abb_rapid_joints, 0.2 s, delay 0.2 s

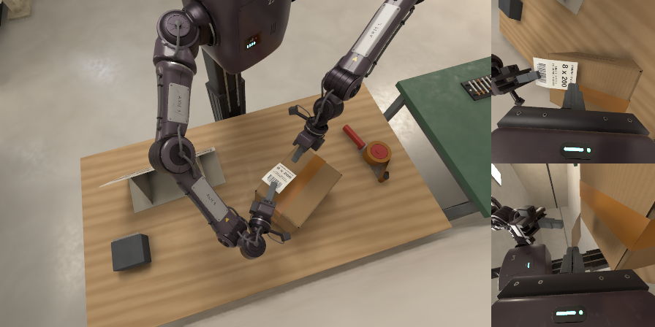R joints 68 43 -118 52 38 103 -6, 463 -215 280, -50 85 -16, 2 -17 -99, 0. L joints 106 15 -122 105 -29 4 9, 441 -95 297, 8 -49 -87, -13 86 -50, 0. Torso joints 915. Base. Camera 607 -425 1069, -31 22 -92, 63 78 -3
T_ROB_R: MoveAbsJ [67.8,42.8,-118.2,51.6,37.5,102.9,-6.1], vmax, fine, tool0;
T_ROB_R: g_MoveTo 0.2;
T_ROB_L: MoveAbsJ [105.9,15.5,-122.3,104.8,-29.4,3.8,8.8], vmax, fine, tool0;
T_ROB_L: g_MoveTo 0.0;
Set_torso [915.4];
Set_base [0.0,0.0,0.0];

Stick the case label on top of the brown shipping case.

T_ROB_R: MoveAbsJ [62.4,37.1,-116.2,43.1,35.3,104.5,-10.4], vmax, fine, tool0;
T_ROB_R: g_MoveTo 0.0;
T_ROB_L: MoveAbsJ [99.8,10.3,-125.1,98.0,-26.0,1.7,6.7], vmax, fine, tool0;
T_ROB_L: g_MoveTo 1.4;
